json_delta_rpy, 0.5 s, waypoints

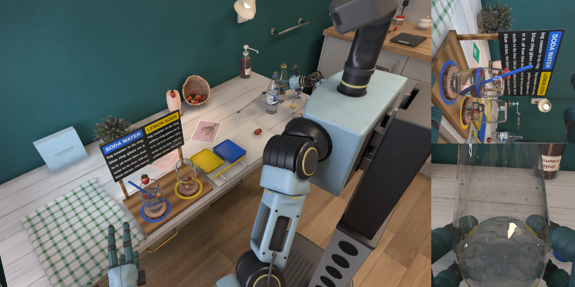R 560 -554 112, 92 4 -38, 4 -100 0, 39, tips 18 -29 130, 19 27 130, -19 31 131, -19 -32 131. L 339 567 166, 86 -51 -7, 3 -8 100, 112, tips 19 66 131, 19 -66 131, -19 -66 131, -19 66 131. Base. Camera -102 639 823, 54 -54 -65, -73 -68 -4

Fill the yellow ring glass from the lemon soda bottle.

{"right": {"position": {"x": -34.8, "y": 37.3, "z": 107.4}, "rotation": {"roll": 3.2, "pitch": 9.5, "yaw": 12.0}, "grip": 0.22, "thumb": {"thumb_x": 0.0, "thumb_y": 8.5, "thumb_z": -1.7}, "index": {"index_x": 0.0, "index_y": -15.1, "index_z": -3.7}, "middle": {"middle_x": 0.0, "middle_y": -20.0, "middle_z": -5.1}, "ring": {"ring_x": 0.0, "ring_y": 21.4, "ring_z": -5.2}}, "left": {"position": {"x": -0.5, "y": 0.0, "z": 0.1}, "rotation": {"roll": 0.1, "pitch": -0.1, "yaw": 0.0}}, "base": {"forward": 0.1, "left": -0.2, "turn_left": 0.0}}
